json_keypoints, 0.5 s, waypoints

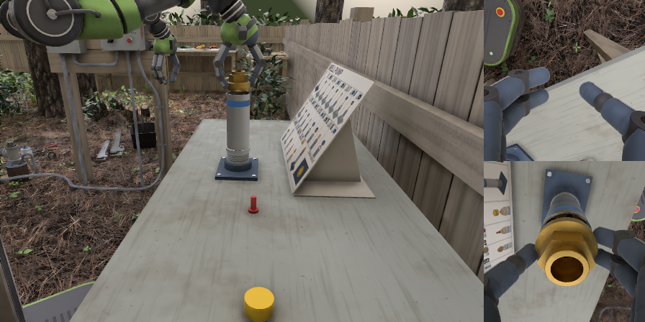R 518 -234 241, 0 0 -100, -91 41 0, 51, tips 0 -33 145, 12 35 147, -12 34 146. L 521 221 192, 0 0 -100, 94 34 0, 29, tips 0 24 145, 12 -23 147, -12 -23 146. Base. Camera 34 -935 365, 54 76 -37, 82 -57 1
{"right": {"points": [517.9, -234.9, 361.0, 550.1, -248.9, 240.9, 485.5, -220.0, 241.1], "thumb": [0.0, -33.2, 145.0], "index": [11.5, 35.1, 146.7], "middle": [-11.5, 34.2, 146.3]}, "left": {"points": [521.3, 220.8, 312.5, 544.2, 228.9, 192.5, 498.3, 212.1, 192.5], "thumb": [0.0, 23.5, 145.0], "index": [11.5, -22.5, 146.7], "middle": [-11.5, -22.6, 146.4]}, "base": [0.0, 0.0, 0.000]}

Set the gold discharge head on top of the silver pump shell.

{"right": {"points": [517.6, -236.6, 352.9, 542.7, -248.3, 232.7, 492.0, -224.0, 233.0], "thumb": [0.0, -16.8, 141.7], "index": [11.5, 21.1, 143.7], "middle": [-11.5, 20.3, 143.4]}, "left": {"points": [521.5, 221.2, 312.2, 544.6, 229.4, 192.2, 498.4, 212.4, 192.3], "thumb": [0.0, 24.5, 145.0], "index": [11.5, -23.0, 146.8], "middle": [-11.5, -23.2, 146.4]}, "base": [-0.1, 0.0, 0.000]}
